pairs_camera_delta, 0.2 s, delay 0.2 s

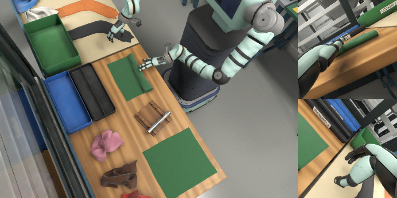R -176 -337 1265, -8 41 91, -84 46 -28, 47, tips 13 11 104, 17 71 105, 4 70 105. L -5 -193 1354, -60 30 74, 67 -32 67, 25, tips 47 -87 63, 22 -120 81, 4 -129 86. Base. Camera 1938, 8 -40 -91

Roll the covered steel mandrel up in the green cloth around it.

R: position x=-3 y=-4 z=+2 rotation rx=+0.4 ry=+1.1 rz=+2.7 grip=-1 thumb thumb_x=+0 thumb_y=-1 thumb_z=+0 index index_x=+0 index_y=-2 index_z=+0 middle middle_x=+0 middle_y=-1 middle_z=+0 | L: position x=-1 y=+1 z=+1 grip=-1 thumb thumb_x=-1 thumb_y=+0 thumb_z=+0 middle middle_x=+0 middle_y=+1 middle_z=+0 | base forward=+0 left=+0 turn_left=+0.0
